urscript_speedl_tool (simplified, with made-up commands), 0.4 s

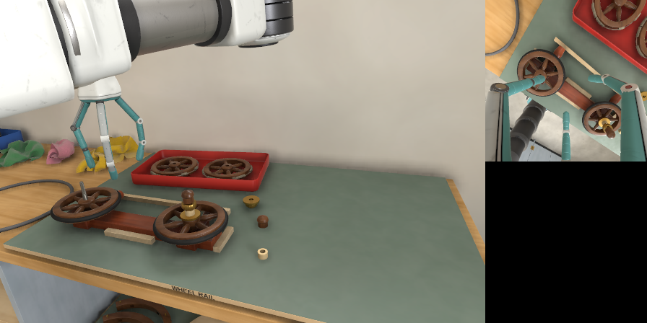R -296 263 663, -1 100 0, 98 1 -21, 102, tips 0 -57 200, 51 29 200, -49 29 199. Base. Camera 415, -2 38 92, 100 6 0

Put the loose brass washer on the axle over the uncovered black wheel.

speedl(in_tool([0.069, 0.229, -0.005, 0.00, 0.00, 0.00]), a=5)
rq_move(159)
set_thumb([0.000, 0.038, 0.000])
set_index([-0.032, -0.019, 0.000])
set_middle([0.032, -0.019, 0.000])
set_base([0.000, 0.000, 0.000])
